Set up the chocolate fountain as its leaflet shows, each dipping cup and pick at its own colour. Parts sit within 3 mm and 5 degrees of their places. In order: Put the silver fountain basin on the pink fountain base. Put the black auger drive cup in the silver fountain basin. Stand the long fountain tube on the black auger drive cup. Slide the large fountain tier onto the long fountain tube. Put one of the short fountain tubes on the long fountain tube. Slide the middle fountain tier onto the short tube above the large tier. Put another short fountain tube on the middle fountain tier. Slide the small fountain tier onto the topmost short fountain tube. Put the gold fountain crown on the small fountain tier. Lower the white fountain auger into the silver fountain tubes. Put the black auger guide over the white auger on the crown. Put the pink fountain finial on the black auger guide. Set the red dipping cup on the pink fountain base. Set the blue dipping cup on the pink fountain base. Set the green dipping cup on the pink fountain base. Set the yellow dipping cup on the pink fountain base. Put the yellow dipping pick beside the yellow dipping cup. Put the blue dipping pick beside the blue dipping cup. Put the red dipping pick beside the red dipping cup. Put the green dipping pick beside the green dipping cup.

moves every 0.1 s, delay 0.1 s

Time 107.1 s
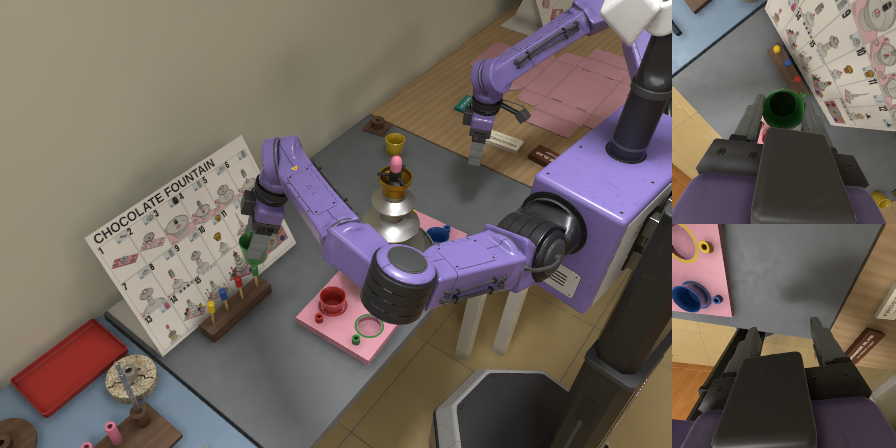C545 R584739552500600500527500596072e658653578 L460721454467594494483500599054e525668387

B511501560
B509501552
L501499501 B508501543
B506500534
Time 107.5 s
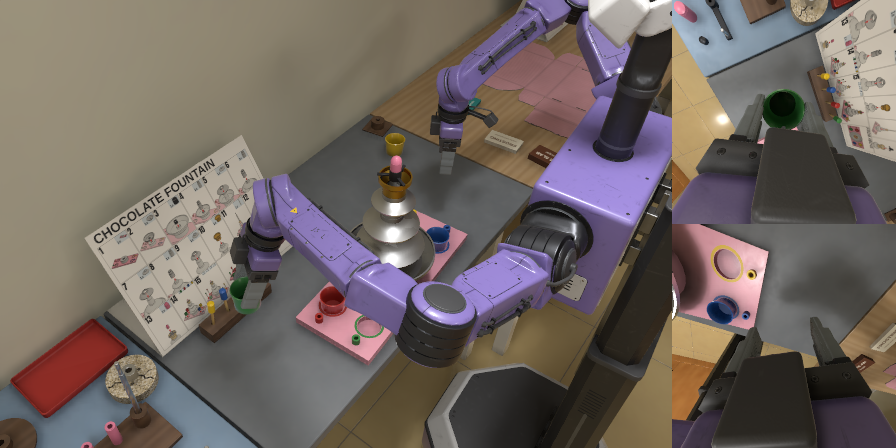C545 R565739544500600500509500600072e633653582 L460721426468594489466500594054e536668372

L501499502 B504500525
R501500501 B502500515
R502499501 L500499502
hold
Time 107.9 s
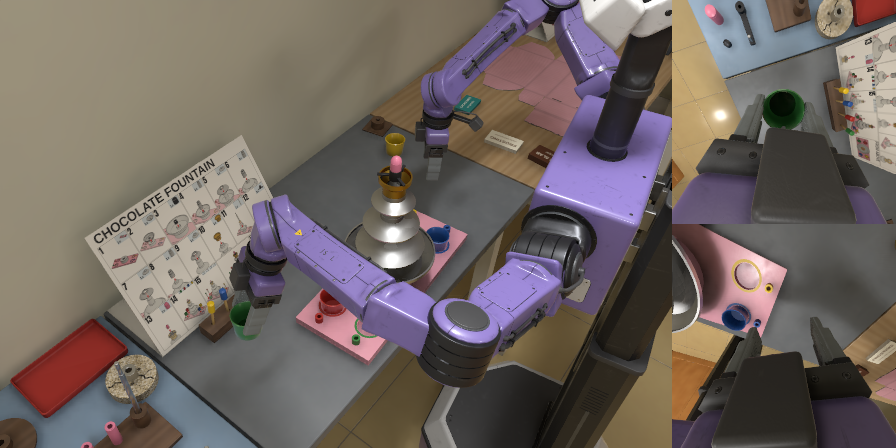C545 R557739539500600500502500600072e622653583 L462721414469594486459500591054e541667366

hold
hold
hold
R498500510500500500506 L504500502500504500500e500510496
